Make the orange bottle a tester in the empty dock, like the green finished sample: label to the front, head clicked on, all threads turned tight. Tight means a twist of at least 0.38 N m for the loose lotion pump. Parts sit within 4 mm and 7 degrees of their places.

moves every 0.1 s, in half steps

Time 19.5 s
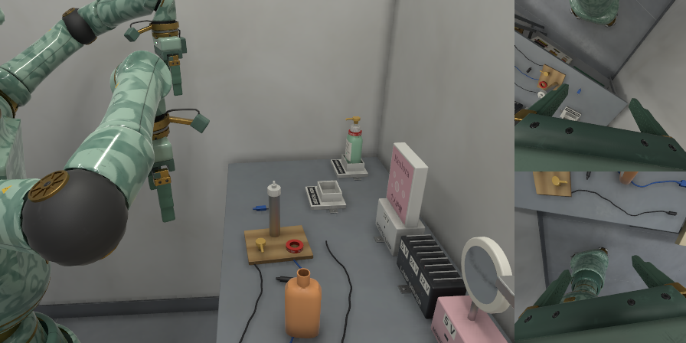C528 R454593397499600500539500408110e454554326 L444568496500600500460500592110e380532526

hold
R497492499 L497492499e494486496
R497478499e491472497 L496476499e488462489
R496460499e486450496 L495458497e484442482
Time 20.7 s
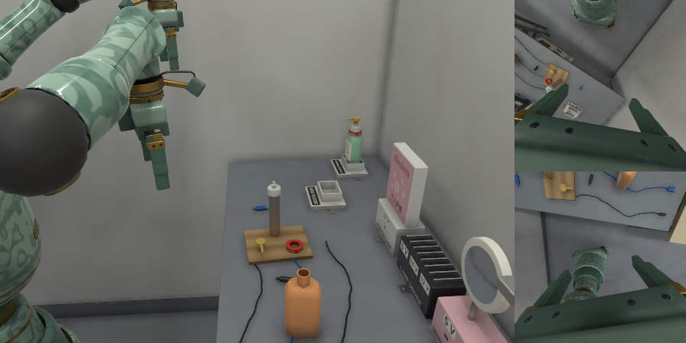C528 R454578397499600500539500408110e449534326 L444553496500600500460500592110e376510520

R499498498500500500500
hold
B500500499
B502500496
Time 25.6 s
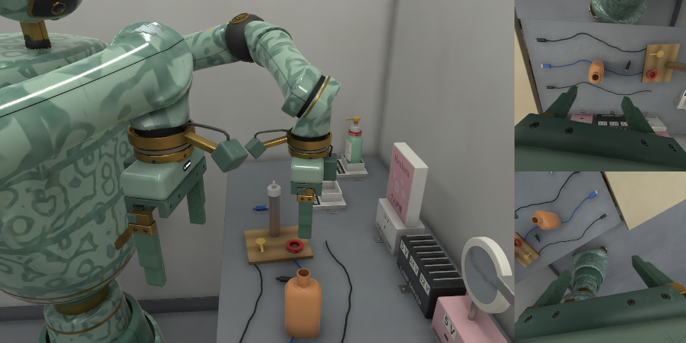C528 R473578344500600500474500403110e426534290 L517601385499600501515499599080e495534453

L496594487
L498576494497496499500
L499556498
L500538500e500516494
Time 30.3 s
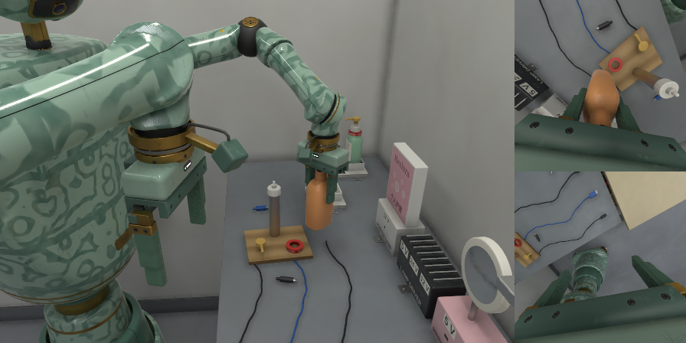C528 R473578344500600501474500403110e426534290 L534621446500600500429500570048e496538498

L525492603499462498500e475518573
L525494603502460499500e474514563
L527496603502460499500e475508552
L526498601500462500500e474514550
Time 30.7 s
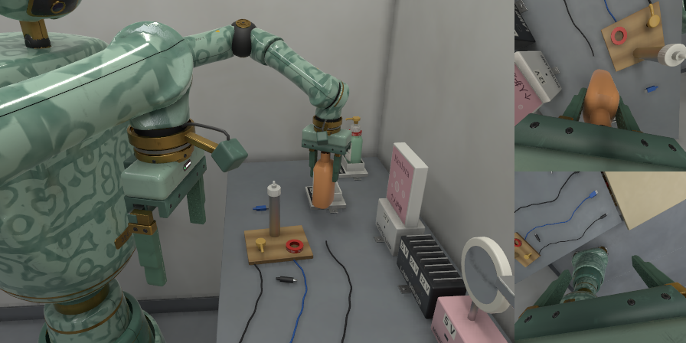C528 R473578344500600501474500403110e426534290 L540621468500600500411500546048e490541513

L526500601500462500500e475518546
L525502603502462499500
L524504601502462499500
L523504598500462500500
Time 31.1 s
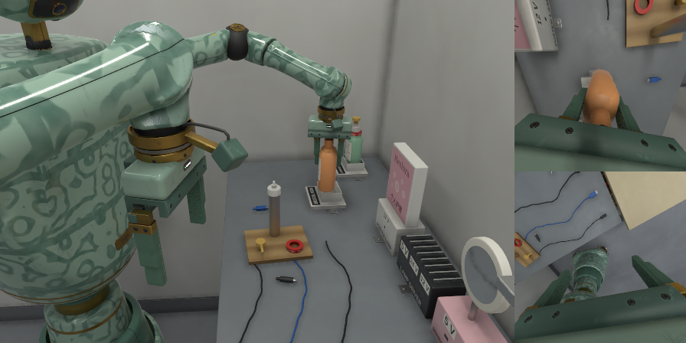C528 R473578344500600501474500403110e426534290 L546622491499600500402500519048e485544521

L521508586500468500500
L518510570501474497500
L513510548501480497500
L508508531502486499500
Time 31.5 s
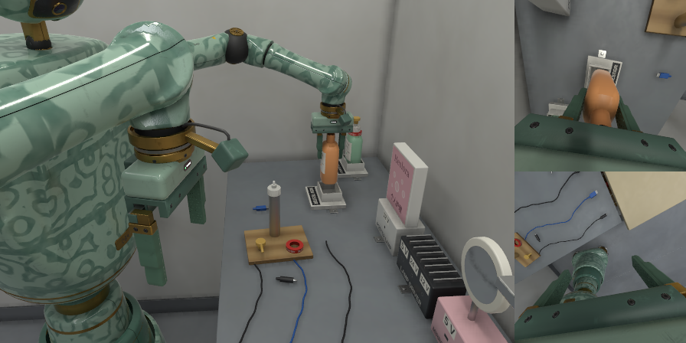C528 R473578344500600500474500403110e426534290 L550625504500600500400500500048e483547524

L503506516
L500504506500496500500
L499502503
hold
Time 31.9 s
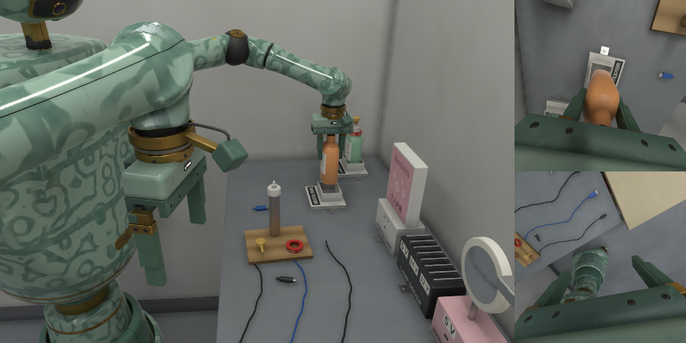C528 R473578344500600500474500403110e426534290 L550626506500600500400500497048e484548524

hold
hold
hold
hold
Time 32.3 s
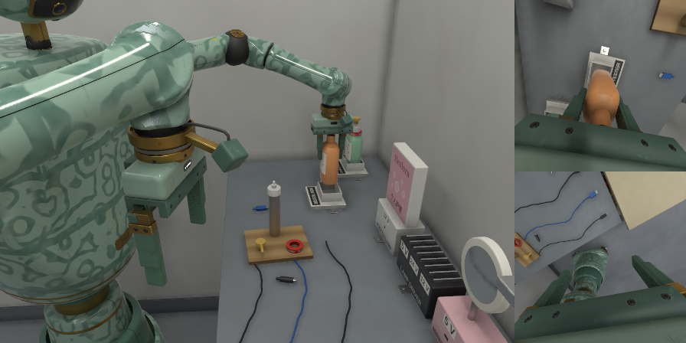C528 R473578344500600500474500403110e426534290 L550626506500600500400500497048e484548524

L499496498
hold
hold
hold
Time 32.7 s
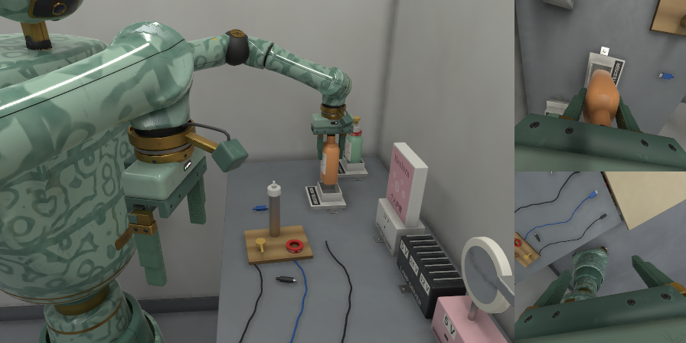C528 R473578344500600500474500403110e426534290 L551626506500600500400500497048e484548524

L501504497
L504512492
L504522494502498499500
L501530497
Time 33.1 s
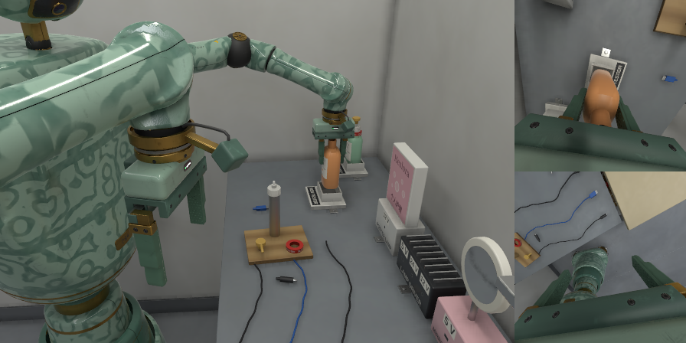C528 R473578344500600500474500403110e426534290 L551630505500600500400500496048e485550522

L499532498
L498530501
L498524501
L498518501
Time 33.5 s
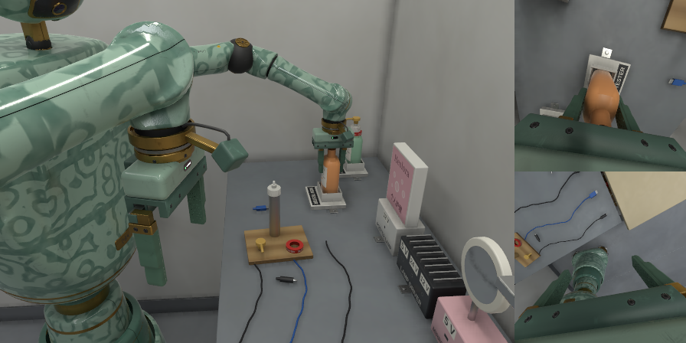C528 R473578344500600500474500403110e426534290 L551637505500600500400500496048e486553520

L500512500
L500508500
L499504498
hold
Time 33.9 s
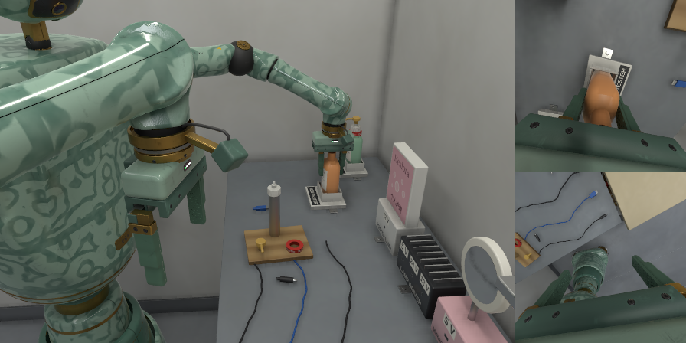C528 R473578344500600500474500403110e426534290 L552639505500600500400500496048e487555520

L498500501
hold
hold
L498502501500500500518
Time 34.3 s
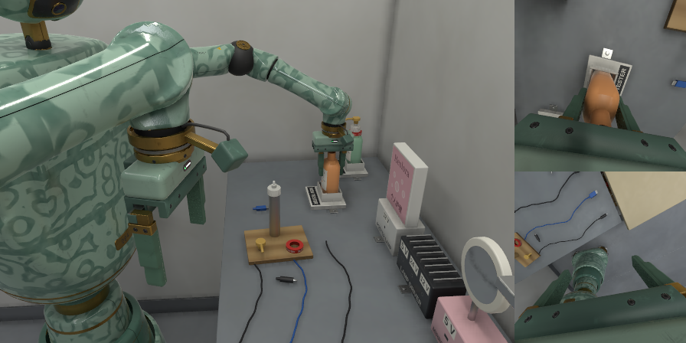C528 R473578344500600500474500403110e426534290 L552639505500600500400500496049e487555520

hold
hold
hold
L500486500
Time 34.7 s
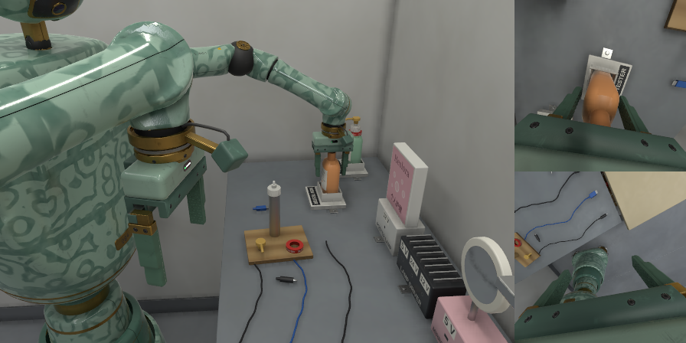C528 R473578344500600500474500403110e426534290 L551639505500600500400500496066e487555520

L500464500
L498440501e491466511
L499420498e489458512
L499414496500518500500e487460513
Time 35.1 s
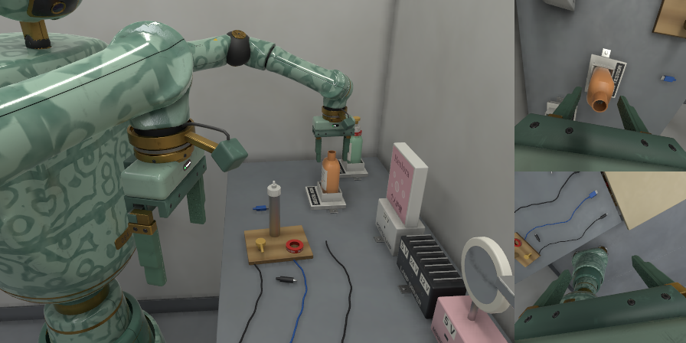C528 R473578344500600500474500403110e426534290 L551625504501600500400501498066e485549522

L495420491501548502500
L491438484501566502500
L486464477501574502500
L485480471501576502500
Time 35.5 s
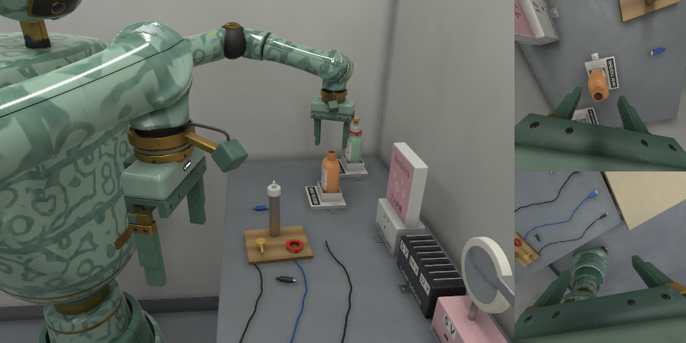C528 R473578344500600500474500403110e426534290 L549614501501600501412500547066e482544525

L484486469499576503500
L484490469498576501500
L482492470498576501500
L482492470501576502500
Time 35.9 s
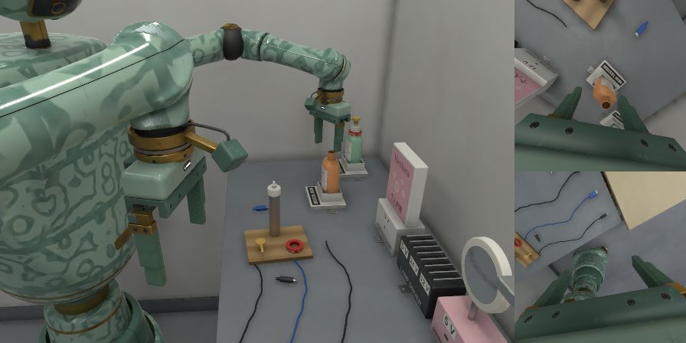C528 R473578344500600500474500403110e426534290 L546612495501600500446500584066e481545526

L484494469501576502500e498500501
L484494469500576500500e500498500
L482494470498576501500
L482494470499576503500
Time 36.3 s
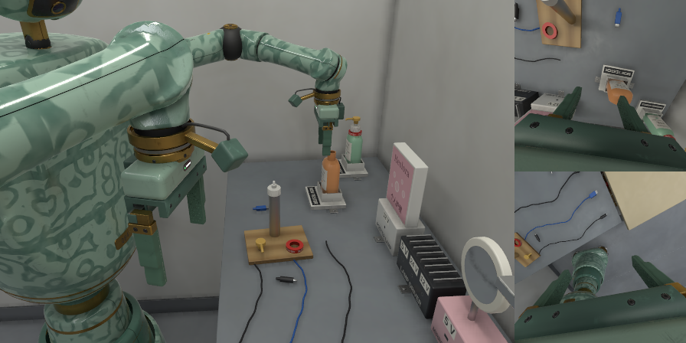C528 R473578344500600500474500403110e426534290 L542610487500600500508500600066e481545526

L484496469501576502500
L484496469500576500500
L482498470500576500500
L484498469500576500500
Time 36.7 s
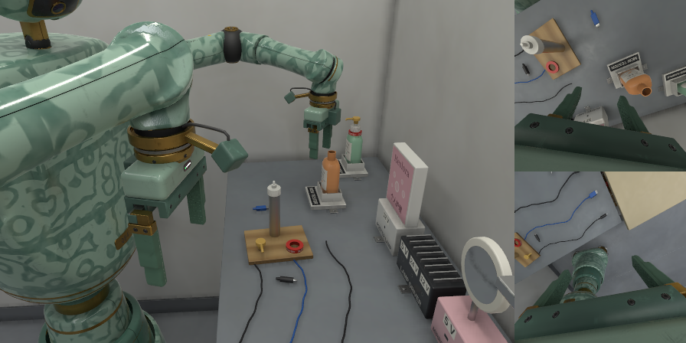C528 R473578344500600500474500403110e426534290 L538610481501600500562499579066e482547526

L484496469499576503500
L482498470499576503500e504500494
L484498469500576500500
L484498469500576500500
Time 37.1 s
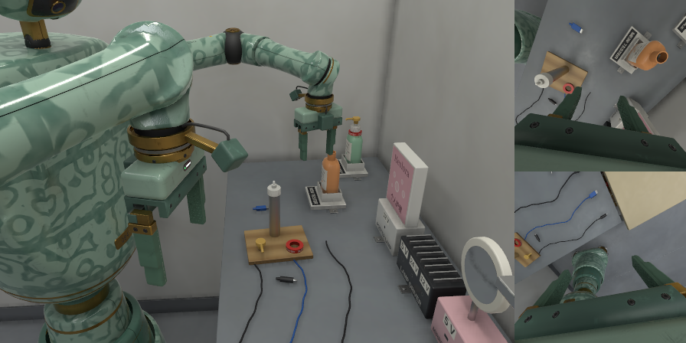C528 R473578344500600500474500403110e426534290 L535609474500600500595500531066e483548525

L482498470500576500500
L482500470500576500500
L484500469498576501500
L484500469499576503500
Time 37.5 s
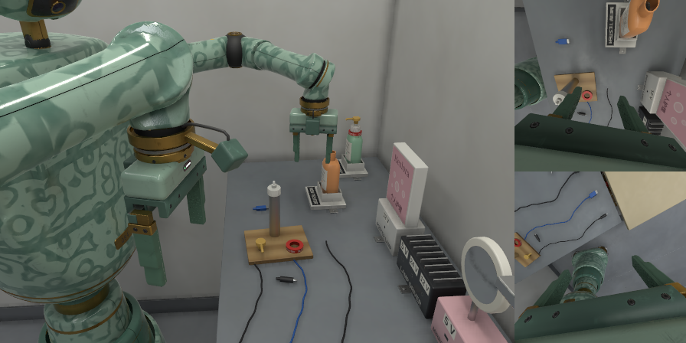C528 R473578344500600500474500403110e426534290 L531609467500600500597500474066e484550523

L484500469500576500500
L482500470500576500500
L482500470500576500500
L484502469500576500500
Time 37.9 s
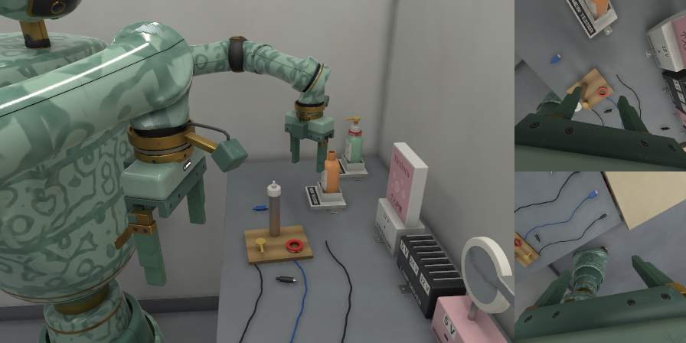C528 R473578344500600500474500403110e426534290 L528610461500600500566500425066e486552521

L484502469500576500500
L482502470500576500500e510506486
L482502470498576501500
L484502469499576503500
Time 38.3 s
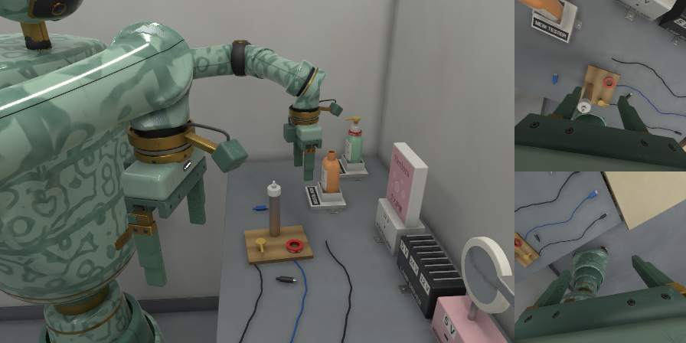C528 R473578344500600500474500403110e426534290 L524610454500600500514500401066e488554518

L484504469501576502500
L484506469500576500500
L482506470500574500500
L482512470500576500500
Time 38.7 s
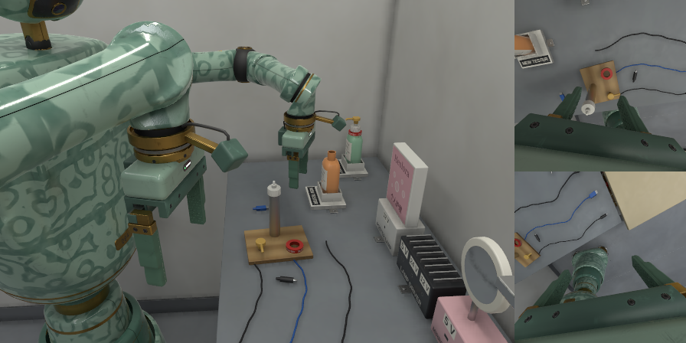C528 R473578344500600500474500403110e426534290 L520612447500600501457501410066e490558514

L481520468498576501500
L486544475498566501500
L493576490500548500500
L497598499500528500500
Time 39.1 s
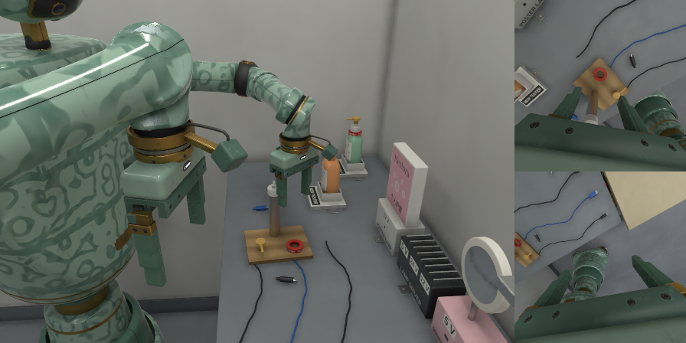C528 R473578344500600500474500403110e426534290 L518625443500600501423500437066e491567510

L501606502
L499600503
L498586501
L498566501
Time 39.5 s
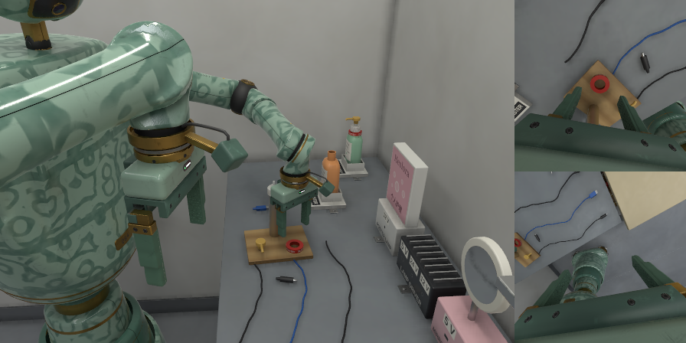C528 R473578344500600500474500403110e426534290 L518645443499600500421500438066e488579508

L499544503
L501528502499500498500
L500516500
L498508501
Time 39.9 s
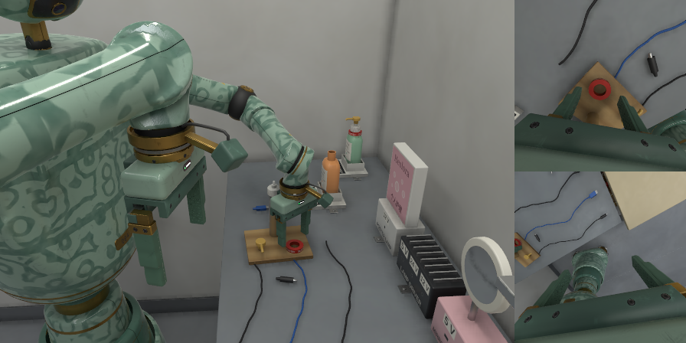C528 R473578344500600500474500403110e426534290 L518651443500600500421500438066e487583507

hold
hold
L500500500
hold
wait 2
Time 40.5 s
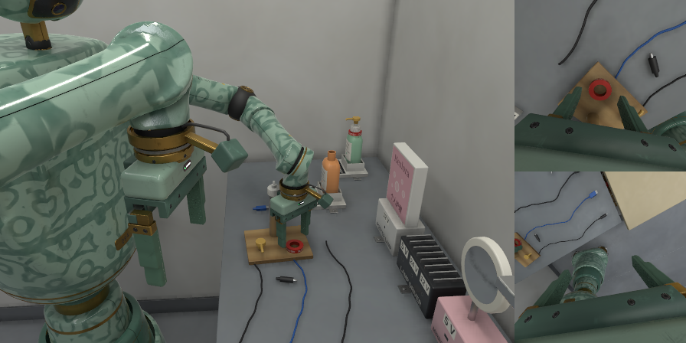C528 R473578344500600500474500403110e426534290 L518651443500600500421500438066e487583508

L501514497
L505528496
L503528497
L499518498
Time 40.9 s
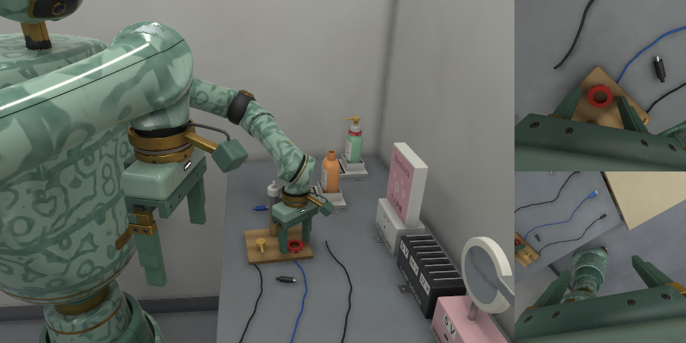C528 R473578344500600500474500403110e426534290 L519656443500600500421500438066e486585506

L498508501
hold
L500500500
L500500500500500500468
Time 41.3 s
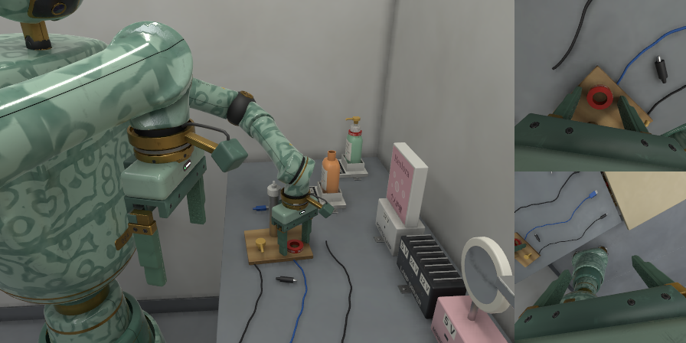C528 R473578344500600500474500403110e426534290 L519657443500600500421500438065e486586506

hold
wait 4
L500498500500500500490
L500496500
L500486500
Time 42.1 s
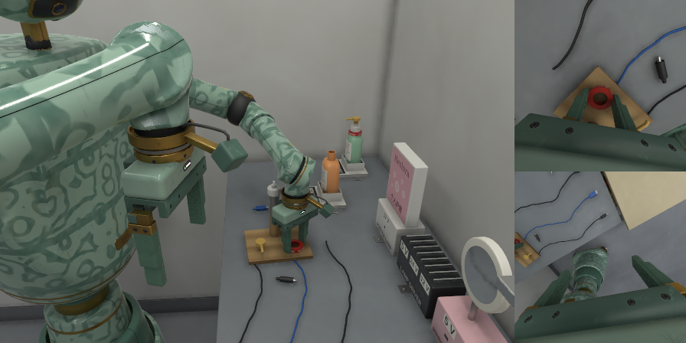C528 R473578344500600500474500403110e426534290 L519657443500600500421500438041e486586506

L498474501
L498456501
L500438500
L499420498
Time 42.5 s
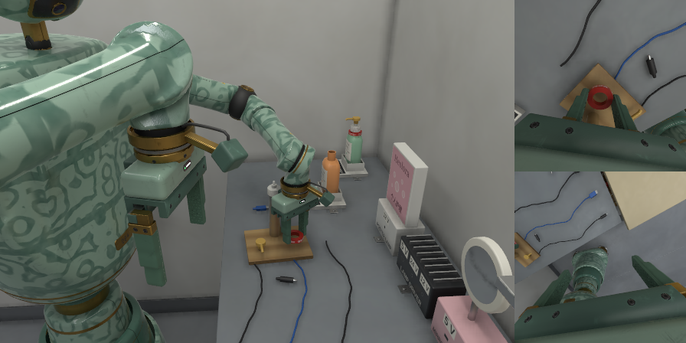C528 R473578344500600500474500403110e426534290 L519648443501600500421500438041e488581507

L502406499501494502500
L516404505501480502500e516440505
L534412514501464502500
L547426535500452500500
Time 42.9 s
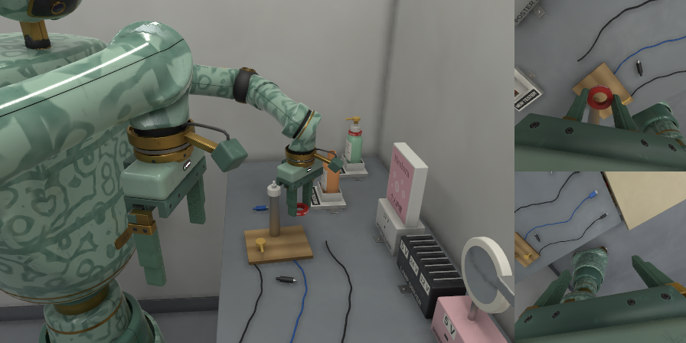C528 R473578344500600500474500403110e426534290 L523628444500600500431500427041e491569509

L552440557500446500500
L550452572500444500500
L547462580500442500500
L543470583502442499500
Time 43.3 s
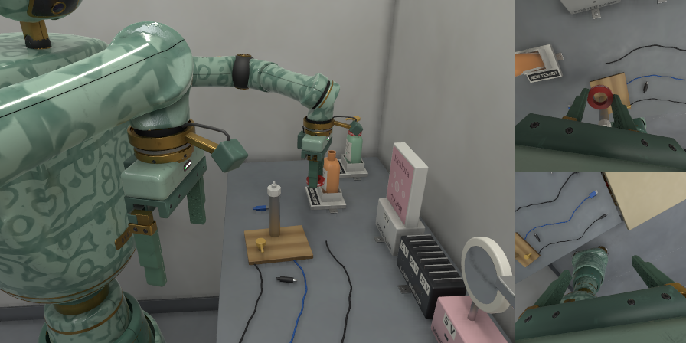C528 R473578344500600500474500403110e426534290 L534617459499600499467499405041e488562516

L543476587502444499500
L539482590502444499500
L536486593502444499500
L531490595502444499500
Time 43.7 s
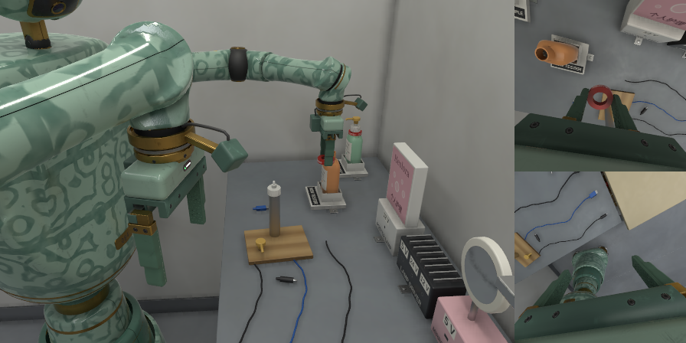C528 R473578344500600501474500403110e426534290 L543613478499600500510500401041e485559522

L524496595499444498500
L514502584501452497500
L505506568502462499500
L498508547502472499500
